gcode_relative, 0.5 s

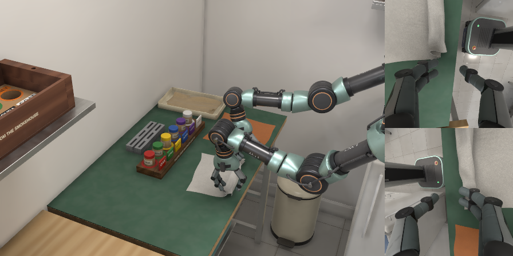R 559 -70 69, -36 17 -92, 93 -1 -36, 38, tips 0 -28 146, 12 27 147, -12 27 147. L 552 131 71, -14 -12 -98, -99 -2 14, 41, tips 0 29 145, 12 -28 147, -12 -28 147. Base. Camera 166 1326 1106, 34 -77 -54, -91 -42 2

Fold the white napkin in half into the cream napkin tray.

T1 G91 G1 X24.1 Y-9.2 Z-2.9 A-3.0 B-9.2 C0.9 S38.3
T2 G91 G1 X17.0 Y-11.0 Z-3.1 A0.5 B-2.0 C-0.5 S40.5
